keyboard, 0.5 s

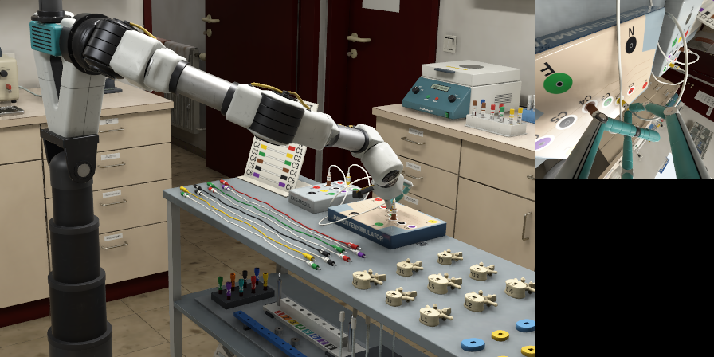R 346 697 2138, 23 58 78, 15 -81 56, 41, tips 0 54 154, 7 12 198, -7 11 198. Base. Camera 763, 0 28 96, 100 -2 0

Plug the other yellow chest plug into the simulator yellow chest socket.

> d4 r21 w9 x15 index 1 1 0 middle 0 2 0
